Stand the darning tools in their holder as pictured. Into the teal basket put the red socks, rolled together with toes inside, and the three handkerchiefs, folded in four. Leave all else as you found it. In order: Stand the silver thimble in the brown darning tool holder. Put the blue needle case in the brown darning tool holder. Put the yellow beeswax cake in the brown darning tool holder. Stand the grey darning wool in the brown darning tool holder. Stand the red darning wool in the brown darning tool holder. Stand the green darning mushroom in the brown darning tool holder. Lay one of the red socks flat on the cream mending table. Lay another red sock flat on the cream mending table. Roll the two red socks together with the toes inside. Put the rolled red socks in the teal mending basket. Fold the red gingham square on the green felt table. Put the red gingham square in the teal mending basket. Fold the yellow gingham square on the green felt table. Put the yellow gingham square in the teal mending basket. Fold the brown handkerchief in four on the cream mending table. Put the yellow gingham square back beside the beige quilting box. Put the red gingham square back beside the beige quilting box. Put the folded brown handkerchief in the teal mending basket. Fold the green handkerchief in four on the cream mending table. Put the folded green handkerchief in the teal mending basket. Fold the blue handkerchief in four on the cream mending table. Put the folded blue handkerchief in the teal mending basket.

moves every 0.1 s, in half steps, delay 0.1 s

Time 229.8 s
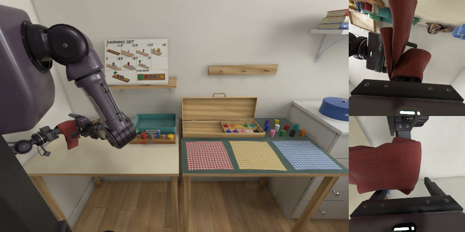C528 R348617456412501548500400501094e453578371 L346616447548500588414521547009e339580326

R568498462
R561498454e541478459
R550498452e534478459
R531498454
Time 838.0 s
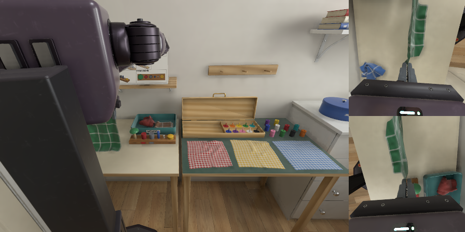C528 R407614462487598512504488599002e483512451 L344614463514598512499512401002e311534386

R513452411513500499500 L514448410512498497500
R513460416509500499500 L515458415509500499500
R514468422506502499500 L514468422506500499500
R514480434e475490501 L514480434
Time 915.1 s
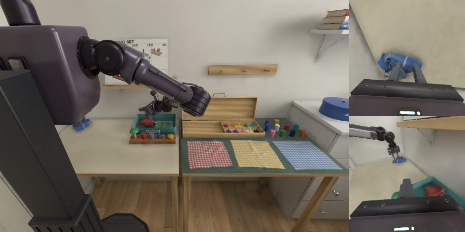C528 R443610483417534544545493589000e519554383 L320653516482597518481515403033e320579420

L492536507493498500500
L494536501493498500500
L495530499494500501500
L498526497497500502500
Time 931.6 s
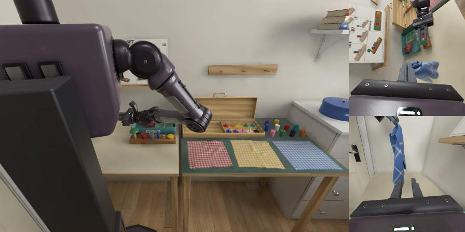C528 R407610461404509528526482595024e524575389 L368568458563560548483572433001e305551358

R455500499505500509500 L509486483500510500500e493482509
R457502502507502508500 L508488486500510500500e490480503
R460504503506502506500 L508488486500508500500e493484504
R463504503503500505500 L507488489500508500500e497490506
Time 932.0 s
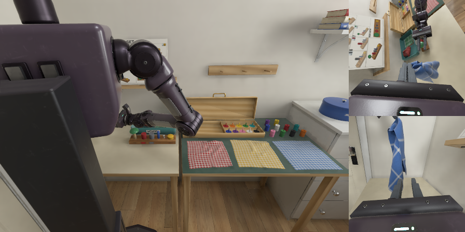C528 R396611462404502528527479594024e516580391 L369565455567560543478572434001e303548358

R468502505 L507490491500506500500
R473502505 L505494492500504500500
R477502504 L506496494
R488502503
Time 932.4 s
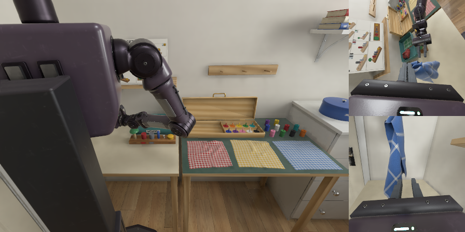C528 R389612463404500528528479594024e509583393 L370564454568560541475572435001e303546359

hold
R502498496
hold
hold
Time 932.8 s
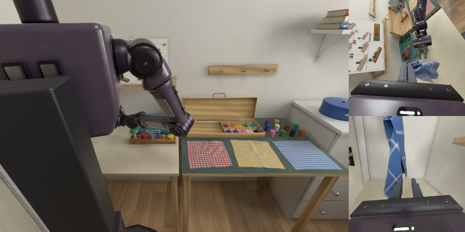C528 R388612463404501528528479594024e507583394 L370564454568560541475572435001e303546359

hold
R504498500
R507500500 L503500498
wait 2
R503498498 L503498498
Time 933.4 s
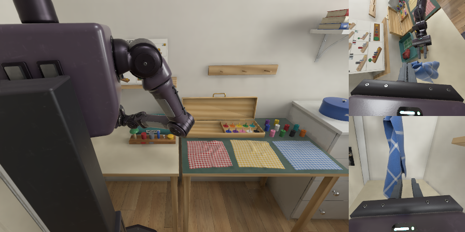C528 R388612464404501528528479594024e508583394 L370564454569560541475572435001e303547359

hold
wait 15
R486498504
R470498508
R464500510
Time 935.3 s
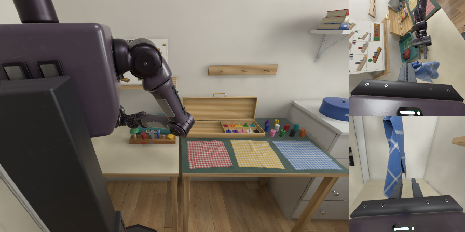C528 R387612464404501528528479594024e507584394 L371564454568560541475572435001e303547359

R466500509
R470500508
R474498506
R478498506
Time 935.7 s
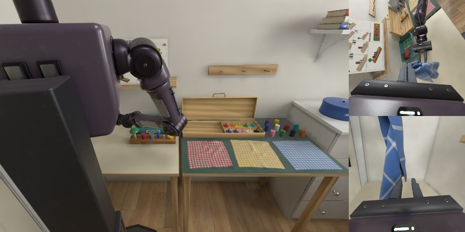C528 R379612466404501528528479594024e500585397 L370564454569560541475572435001e303547359

R480498505
R480498505
R482498506
R492498502
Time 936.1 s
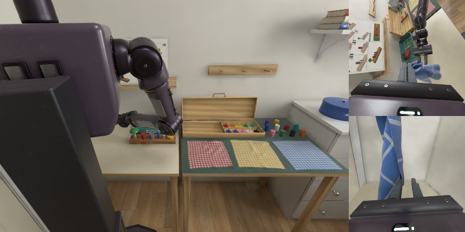C528 R374612468404501528528479594024e495585399 L370564454568560541475572435001e303547359

hold
hold
R503500498
hold
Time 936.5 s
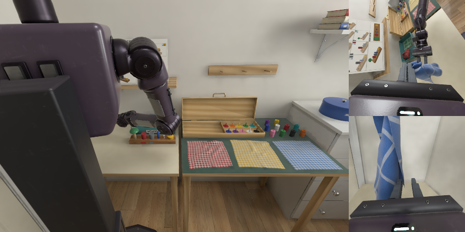C528 R372612468404501528528479594024e494586400 L370564454568560541475572435001e303547359

hold
hold
hold
hold
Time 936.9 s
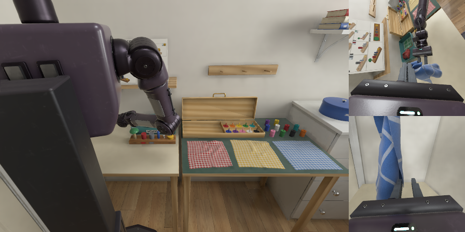C528 R372613468404501528528479594024e494586400 L370564454569560541475572435001e303547359

hold
hold
hold
hold
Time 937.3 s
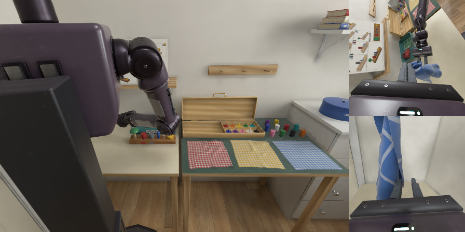C528 R372613468404501528528479594024e494586400 L370564454568560541475572435001e303547359

hold
hold
hold
R502498496501500502488
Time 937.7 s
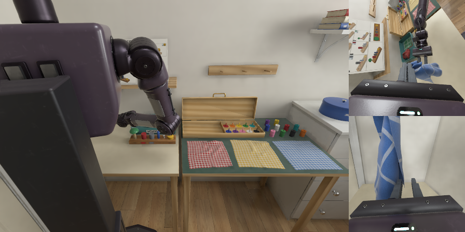C528 R372613468404501528528479594024e494586400 L370564454569560541475572435001e303547359

R501498495501500502483
hold
hold
R502500496
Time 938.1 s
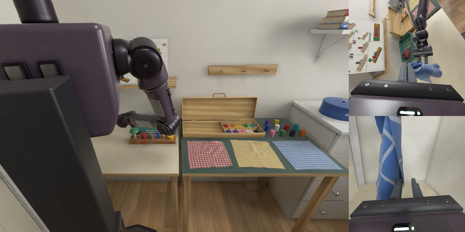C528 R372613468404500528528479594024e494586400 L370564454569560541475572435001e303547359

hold
hold
hold
hold
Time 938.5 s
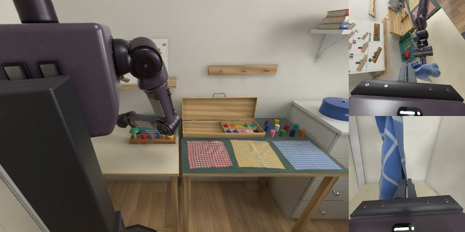C528 R372613468404500528528479594004e494586400 L370564454568560541475572435001e303547359

R502498499500500500495
hold
hold
R503498498
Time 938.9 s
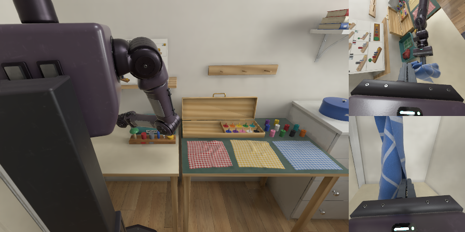C528 R372613468404500528528479594002e493586400 L370564454569560541475572435001e303547359

hold
hold
hold
hold
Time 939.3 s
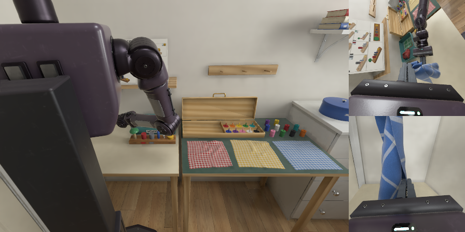C528 R372613468404500528528479594002e494586400 L370564454569560541475572435001e303547359

hold
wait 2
R503498498
R513494499501500497500 L500500496
R523490500500500493500 L493502492497500499500
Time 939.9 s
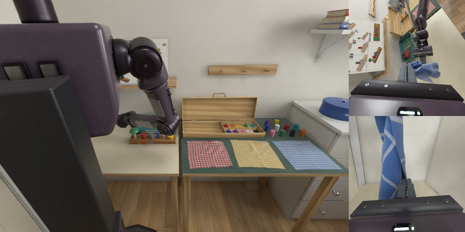C528 R373613468404500528528479594002e494586400 L370564454569560541475572435001e303547359

R531488501499498491500 L492506491496500498500
R534486503499498491500 L491508489495500496500
R536482502501498490500 L489508490495500496500
R537480499501498490500 L490510492495500496500
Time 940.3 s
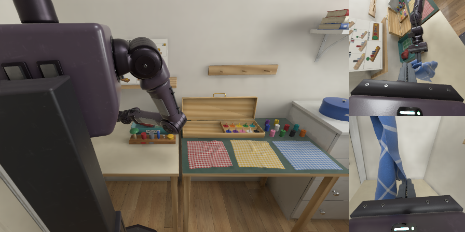C528 R379610468404507528525477594002e500584400 L368565452570560539477570433001e302546357

R539478500500498488500 L490514492494500497500
R539476500500498488500 L490514492494500497500
R538474498500498488500 L490516492494500497500
R539472495502498487500 L493520492492498495500
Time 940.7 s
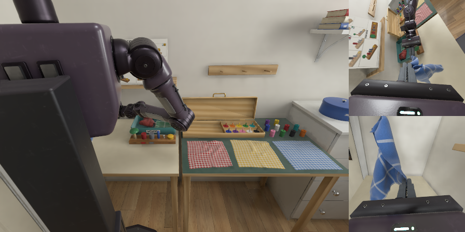C528 R387606469405516526522475594002e508581400 L365569451572560536479568430001e302546356

R537470497501498486500 L496522493492498495500
R536468495499498487500 L496522493494500497500e498498501
R536466495501498486500 L497524495492500495500e497494502
R535464493501498486500 L501524497492500495500e499496505
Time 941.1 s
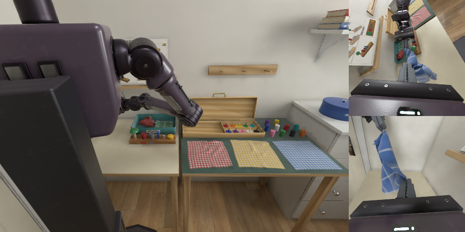C528 R395599468407526525518473594002e517576401 L364574450573559533482564426001e302546354

R533464492500498484500 L503526498492498495500
R530462492500498484500 L503528498492498495500
R527462491501498486500 L506528499492500495500
R526462489501498486500 L509528499492500495500
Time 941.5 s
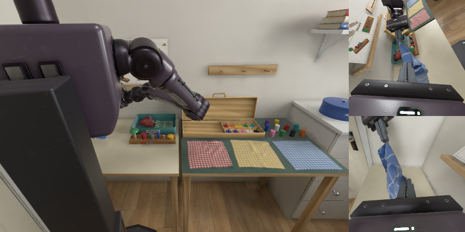C528 R402591466410537524514471595002e524570403 L364580450576558530485560422001e302546355

R523462489500498484500 L510528501492498495500
R521462488500498484500 L513528502492498495500
R518462487501496486500 L515528503492500495500
R515464486501496486500 L517528501492500495500
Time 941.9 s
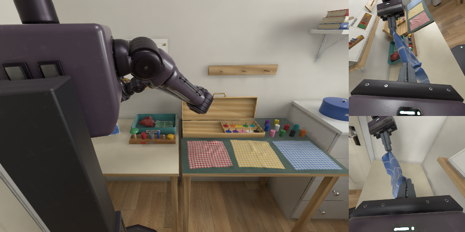C528 R406583464415547523509469595002e528565407 L366586451578556528488556418001e304549357

R512464486499498487500 L518526503494500497500
R512466486499498487500 L518524503494498497500
R510468485501498486500 L521522504494498497500
R505468485499498487500 L521522504494500497500
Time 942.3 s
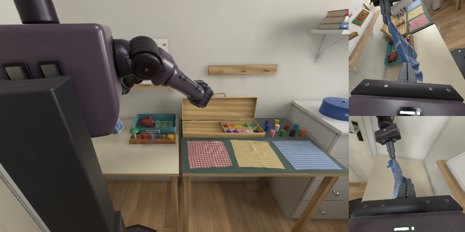C528 R409576462420556522504469595002e528560413 L370592452580555525490552415001e306553360

R504470486500498488500 L522520506494500497500
R504474486500498488500 L522518506494498497500
R501476486499498491500 L523518503494498497500
R500478484499498491500 L520516502496500498500
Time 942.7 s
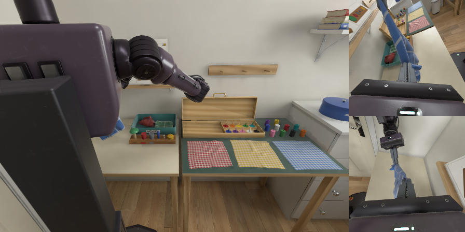C528 R409570459425563521500468595002e525556420 L375597454581554523492548413001e309556364

R499480487499498491500e483480531 L518512503496500498500
R499482491500498493500e488476528 L515510503496500498500
R500488493 L512506500
hold
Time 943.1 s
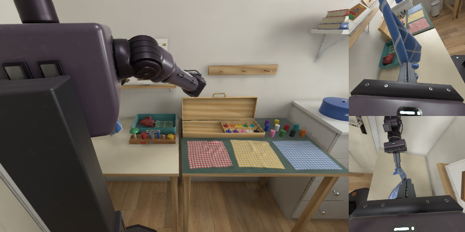C528 R409566457429567520497469595002e522552426 L378600455582553521493546411001e311558366

R502496496500500500500
hold
hold
hold
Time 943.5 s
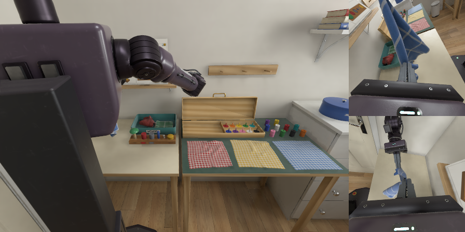C528 R409566457429568520497469595002e522552427 L379600455582553521493546412001e311559367

R502498499 L499500498500500500514
L499500498500500500512
hold
hold
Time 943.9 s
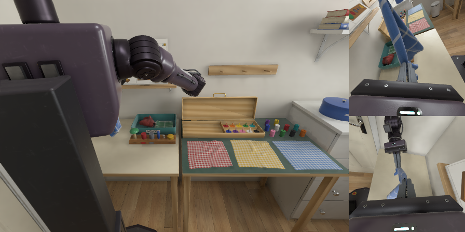C528 R409566457429567520497469595002e522552427 L378600455582553521493546411010e311559367

hold
L497498495495498499500
L490500494490496494508
L489508493486496492500
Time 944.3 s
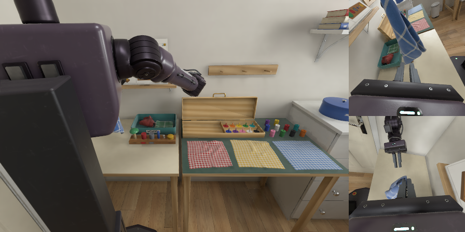C528 R409566457429567520497469595002e522552426 L377600455583552520494543410013e311558367

L490516492485496490511
L496522493482496490500e504500514
L499526494480494489500e502496520
L501528495478494487500e505496520
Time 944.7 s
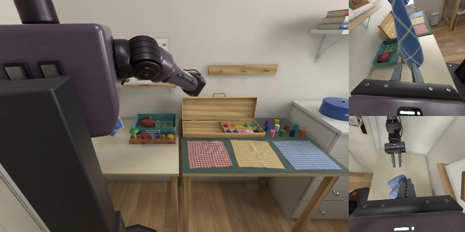C528 R409566457429567520497469595002e522552427 L375604454586548517500532405024e311559368

L503528494478494487500e510502522
L505528492478494487500e513508522
L506526494480494489500e511506523
L507524496482496490500e510500524
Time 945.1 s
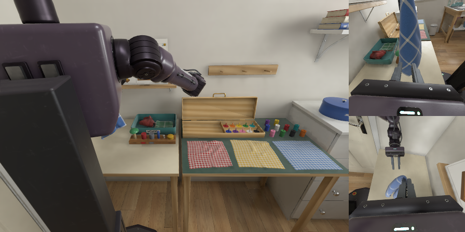C528 R409566457429567520497469595002e522552426 L376611453590542513507515401024e313559371

L505522497484496489500e510500524
L504520495485496490500e512502521
L504516495487496494500e510502517
Le505500513
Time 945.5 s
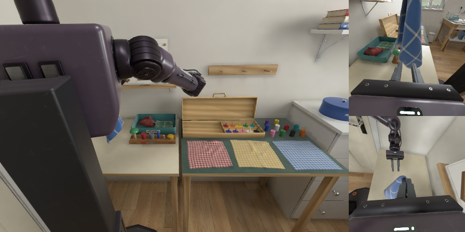C528 R409566457429567520497469595002e522552427 L377616453593536511511502401024e315559375

L502502496
L502498499500500500500
hold
hold
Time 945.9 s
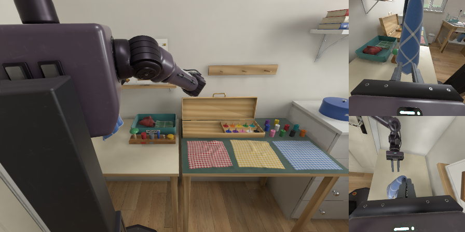C528 R409566457429567520497469595002e522552426 L377617453593536511511500401024e315560376

hold
hold
hold
hold
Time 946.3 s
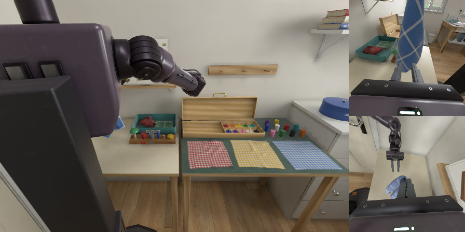C528 R409566457429567520497469595002e522552426 L377617453593536511511500401024e315560376

hold
hold
hold
hold
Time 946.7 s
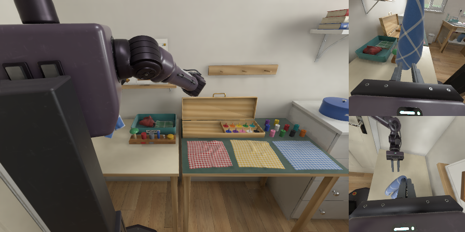C528 R409566457429567520497469595002e522552426 L377617453593536511511500401024e315560376

hold
hold
hold
hold
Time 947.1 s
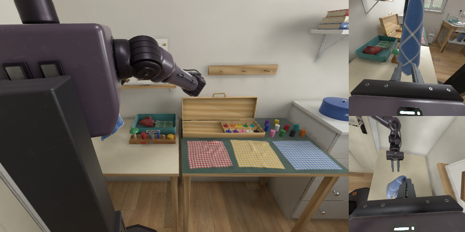C528 R409566457429567520497469595002e522552426 L377617453593536511511500401024e315560376

hold
hold
hold
hold
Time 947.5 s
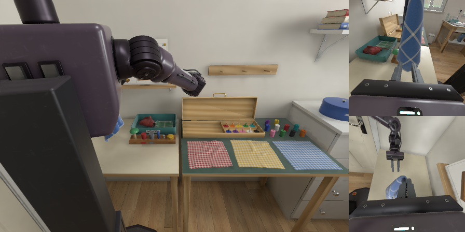C528 R409566457429567520497469595002e522552426 L377617453593536511511500401024e315560376

hold
hold
hold
hold
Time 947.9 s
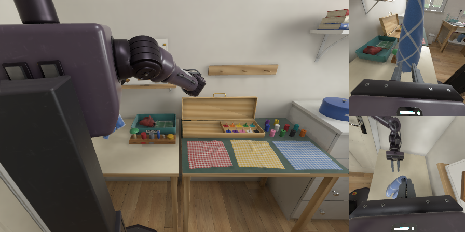C528 R409566457429567520497469595002e522552426 L377617453593536511511500401024e315560376

hold
hold
hold
hold
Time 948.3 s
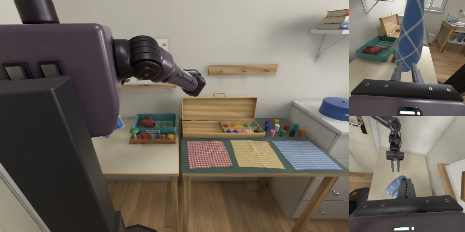C528 R409566457429567520497469595002e522552426 L377617453593536511511500401024e315560376

hold
hold
hold
hold
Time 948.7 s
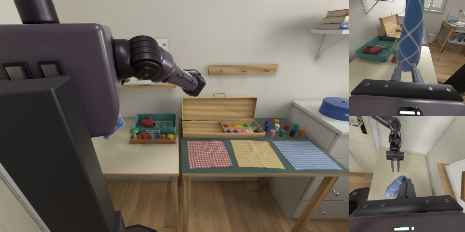C528 R409566457429567520497469595002e522552426 L377617453593536511511500401024e315560376

hold
hold
hold
hold
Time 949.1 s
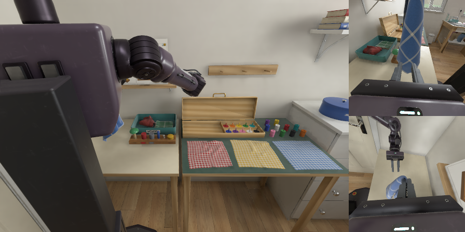C528 R409566457429567520497469595002e522552426 L377617453593536511511500401024e315560376

hold
hold
hold
hold
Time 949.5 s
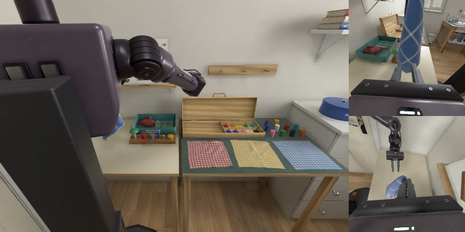C528 R409566457429567520497469595002e522552426 L377617453593536511511500401024e315560376

hold
hold
hold
hold
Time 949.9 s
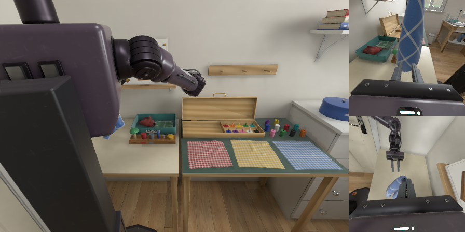C528 R409566457429567520497469595002e522552426 L377617453593536511511500401024e315560376

hold
hold
hold
hold
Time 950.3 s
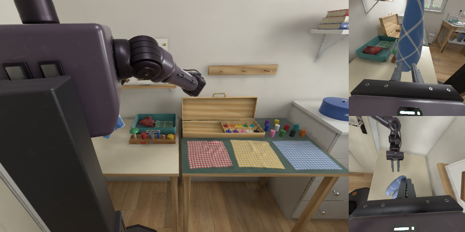C528 R409566457429567520497469595002e522552426 L377617453593536511511500401024e315560376

hold
hold
hold
hold
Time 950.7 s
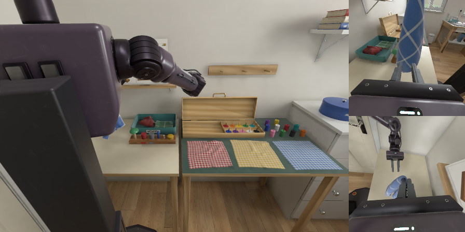C528 R409566457429567520497469595002e522552426 L377617453593536511511500401024e315560376

hold
hold
hold
hold
